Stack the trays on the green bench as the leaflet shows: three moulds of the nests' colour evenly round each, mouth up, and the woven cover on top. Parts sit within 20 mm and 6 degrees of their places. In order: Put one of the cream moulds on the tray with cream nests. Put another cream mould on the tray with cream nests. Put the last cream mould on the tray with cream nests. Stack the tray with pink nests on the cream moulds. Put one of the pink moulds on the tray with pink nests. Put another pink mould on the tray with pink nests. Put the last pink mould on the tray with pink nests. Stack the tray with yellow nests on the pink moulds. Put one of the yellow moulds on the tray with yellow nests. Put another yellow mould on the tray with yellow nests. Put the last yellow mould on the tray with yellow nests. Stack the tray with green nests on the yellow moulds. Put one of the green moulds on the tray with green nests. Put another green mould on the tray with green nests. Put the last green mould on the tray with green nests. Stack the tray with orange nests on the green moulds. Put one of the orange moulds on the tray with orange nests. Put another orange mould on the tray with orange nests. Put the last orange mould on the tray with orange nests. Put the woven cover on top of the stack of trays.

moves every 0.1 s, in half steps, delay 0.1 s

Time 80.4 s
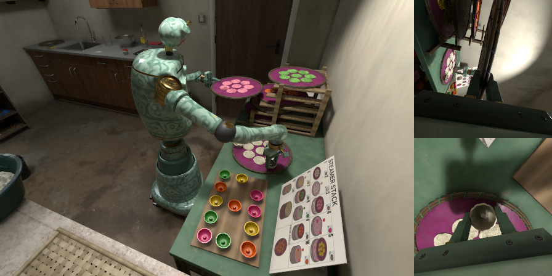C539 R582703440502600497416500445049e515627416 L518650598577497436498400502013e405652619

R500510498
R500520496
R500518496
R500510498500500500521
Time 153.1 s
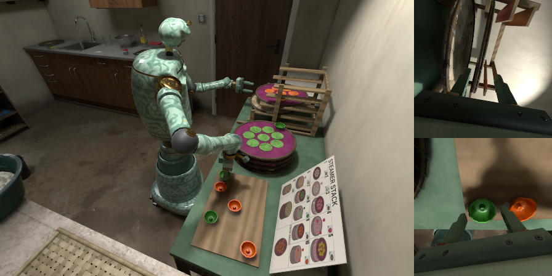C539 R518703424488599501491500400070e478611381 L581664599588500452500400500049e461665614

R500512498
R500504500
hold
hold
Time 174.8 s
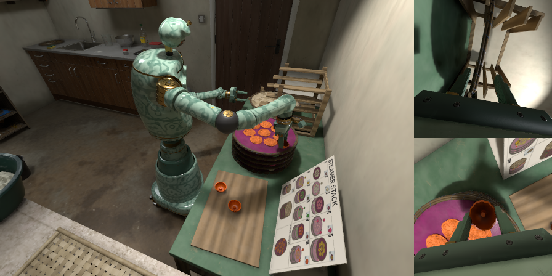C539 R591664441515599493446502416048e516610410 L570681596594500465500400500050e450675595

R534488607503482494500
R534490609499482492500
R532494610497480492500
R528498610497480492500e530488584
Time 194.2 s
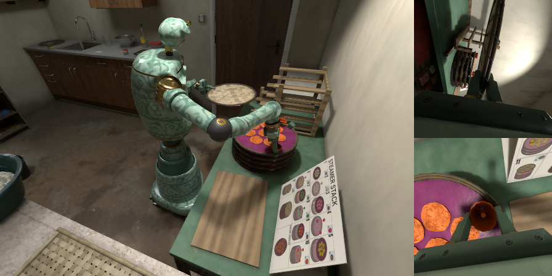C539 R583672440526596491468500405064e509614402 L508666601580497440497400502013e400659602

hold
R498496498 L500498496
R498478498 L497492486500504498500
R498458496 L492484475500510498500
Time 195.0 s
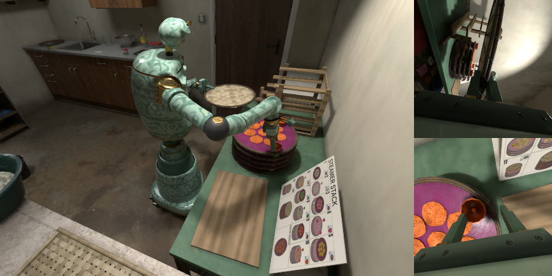C539 R578663434522597492462501407070e506610398 L506661590573497432498400502013e399658603

R429488426505518514500 L513474400500522498500e525514508
R425486425505516516500 L519480400498520498500e536522503
R422488421507514515500 L525484399498520498500e546528500
R420492419507514515500 L529488399498518498500e556532499
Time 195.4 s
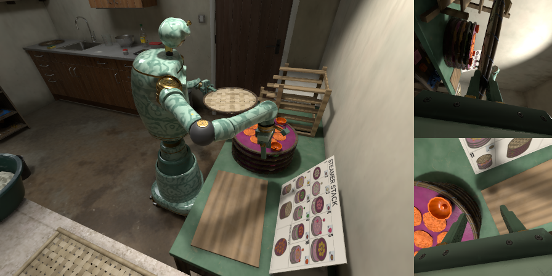C539 R563660418512599495451501413070e493607387 L510657569561498421498400502013e404660606

R422498421505514516500 L533492401498514498500e559536491
R427506426505512514500 L535496402498512498500e562538478
R442516441505508510500 L537500404498508498500e561540464
R458520458 L539506404e555538447
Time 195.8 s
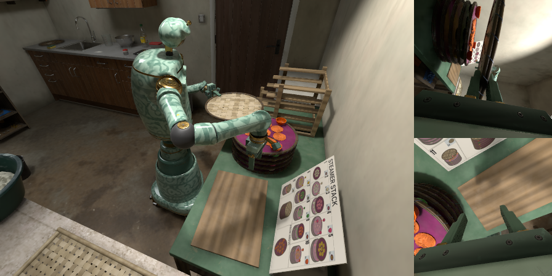C539 R548661401503600498443500418070e478603380 L517656547553497415498400502013e416667604

R478514478500502502500 L542514408498496498500e544536428
R493502493 L542516412498490498500e532530415
L541518424498490498500e529522419
L539514438498494498500e530516431
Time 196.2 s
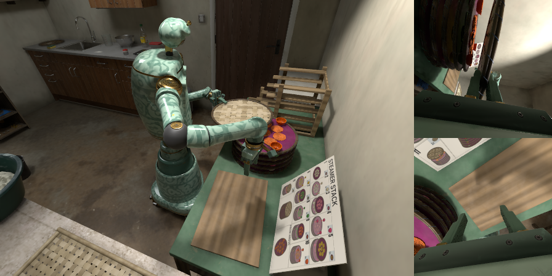C539 R544663397501600499442500418070e472602378 L526659528557497418498400502013e425674590

L532510455
L523506468498498500500
L512500483
R498500500 L504498496
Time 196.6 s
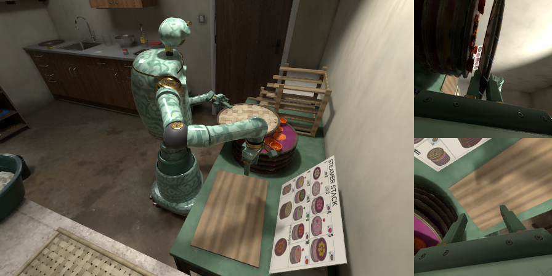C539 R544663397501600499442500418070e472602378 L532661519559498419498400502013e431677579

hold
L500498502498500498500
L500498500
hold
L502498498
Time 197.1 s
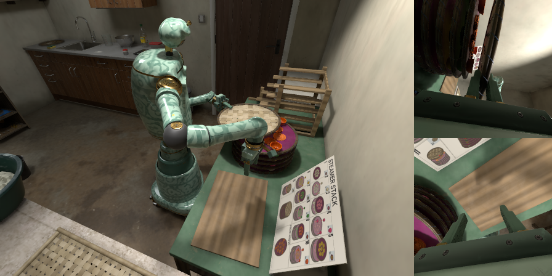C539 R544663397501600499442500418070e472602378 L533661519559497419498400502013e432677579

L515498487
L532498475
L549500461
L560500452500500500500e562502456
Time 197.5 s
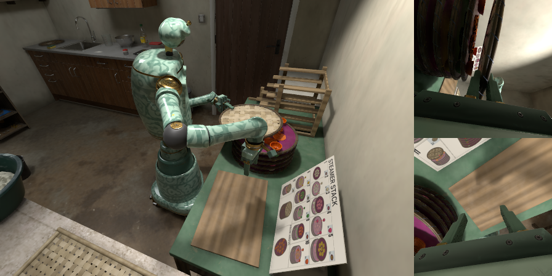C539 R544663397501600499442500418070e472602378 L536661516559497419498400502013e435677576

L565500448e566498452
L562502450e566494470
L547512464e552496497
L528520477500500500500e532496503
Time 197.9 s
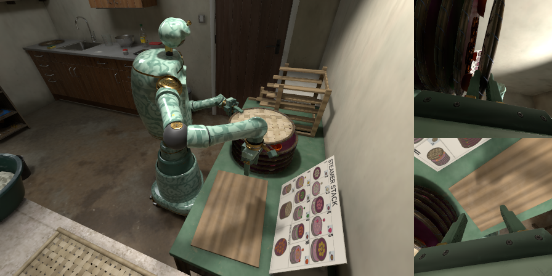C539 R544663397501600499442500418070e472602378 L550662505558498419499400501013e449677568

L513518491e516498501
L506510495500500502513
hold
hold
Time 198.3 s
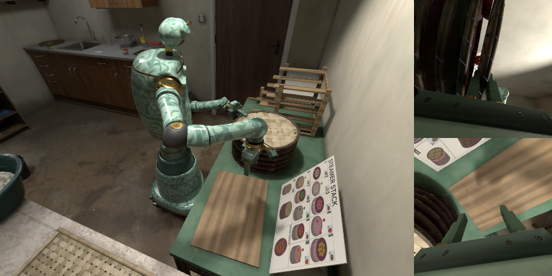C539 R544664397501600499442500418070e472602378 L554666502558499419500400501025e454677569

hold
L496500502
L489500513
L480500526
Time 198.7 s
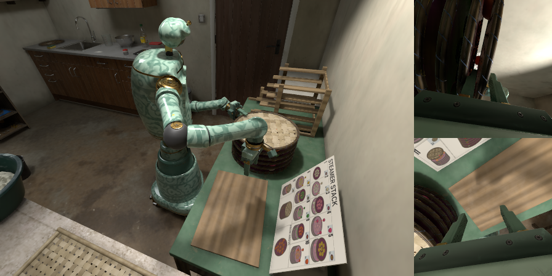C539 R544663397501600499442500418070e472602378 L554666502558499419500400501026e454677569

L473500537
L468498543
L467494553
L468488563
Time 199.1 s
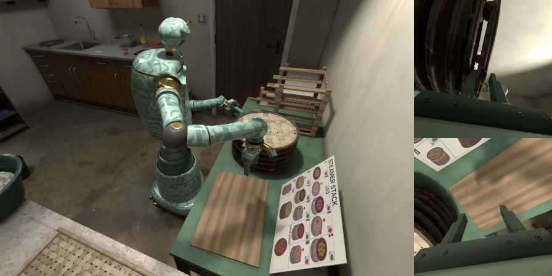C539 R544663397501600499442500418070e472602378 L549666509559499419500400501026e448678575

L469482575e467496555
L469478579500500498540e467494557
L474480567500500498540e475492551
L482486548500500500539e481492538
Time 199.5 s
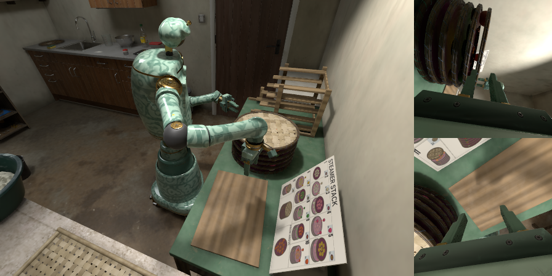C539 R544664397501600499442500418070e472602378 L542663525559499419500400501031e441677586

L490492525
hold
hold
hold
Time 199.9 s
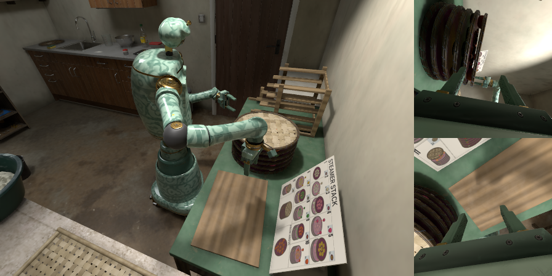C539 R544663397501600499442500418070e472602378 L539661531559500419500400500070e438676592

hold
hold
hold
hold
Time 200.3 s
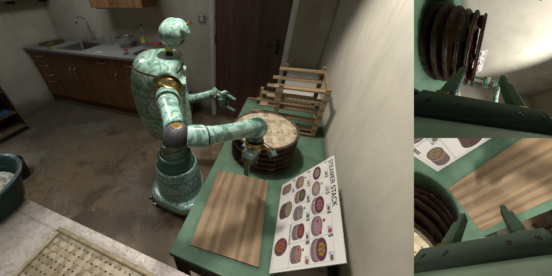C539 R544663397501600499442500418070e472602378 L539661531559499419500400501070e438676592

hold
hold
hold
hold
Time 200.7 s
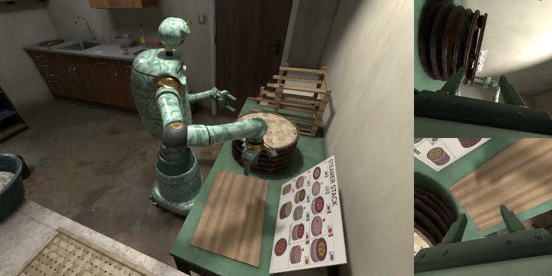C539 R544663397501600499442500418070e472602378 L539661531559499419500400501070e438676592

done
